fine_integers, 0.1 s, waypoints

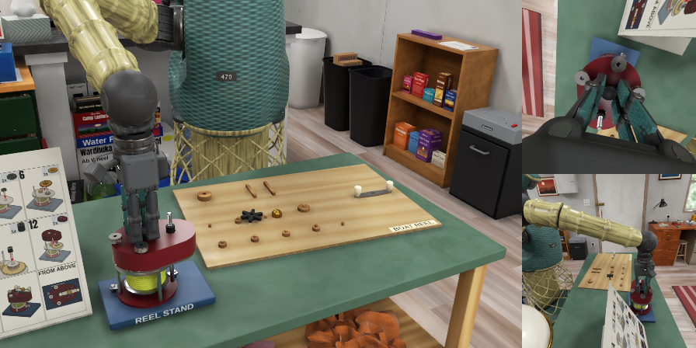R 949 -126 154, 0 0 -100, -92 -39 0, 22. Camera 1755 49 631, -91 3 -42, 3 100 2
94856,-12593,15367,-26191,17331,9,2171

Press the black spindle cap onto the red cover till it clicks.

94792,-12549,15428,-26222,17339,14,1073
